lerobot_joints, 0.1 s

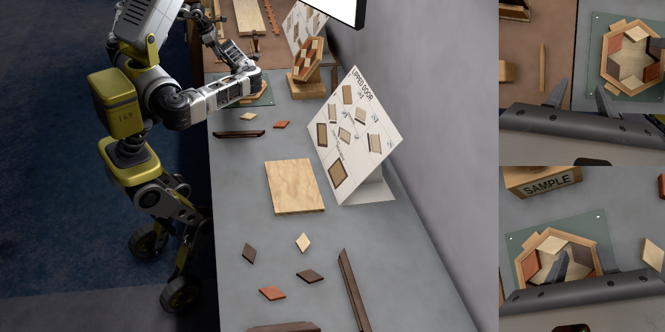R joints 87 -6 -96 71 -117 91 106, 515 55 892, 41 -22 -89, -47 -88 0, 51. L joints 96 67 -96 101 -87 64 -2, 505 297 943, 35 -24 -91, -58 -82 -1, 51. Torso joints 371. Base. Camera -360 -1220 1897, 41 60 -69, 83 -56 0
{"right_j1.pos": 87.4, "right_j2.pos": -5.6, "right_j3.pos": -96.2, "right_j4.pos": 70.8, "right_j5.pos": -117.1, "right_j6.pos": 90.9, "right_j7.pos": 105.9, "right_grip.pos": 46, "left_j1.pos": 96.2, "left_j2.pos": 67.3, "left_j3.pos": -96.4, "left_j4.pos": 101.2, "left_j5.pos": -87.4, "left_j6.pos": 64.1, "left_j7.pos": -1.7, "left_grip.pos": 46, "t1.pos": 371.5, "forward.pos": 0.0, "left.pos": 0.0, "turn_left.pos": 0.0}

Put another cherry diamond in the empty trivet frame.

{"right_j1.pos": 89.7, "right_j2.pos": -0.9, "right_j3.pos": -94.3, "right_j4.pos": 76.3, "right_j5.pos": -115.0, "right_j6.pos": 94.0, "right_j7.pos": 107.6, "right_grip.pos": 49, "left_j1.pos": 96.0, "left_j2.pos": 66.5, "left_j3.pos": -96.3, "left_j4.pos": 102.8, "left_j5.pos": -88.4, "left_j6.pos": 63.9, "left_j7.pos": 0.5, "left_grip.pos": 46, "t1.pos": 371.5, "forward.pos": 0.0, "left.pos": 0.0, "turn_left.pos": 0.0}
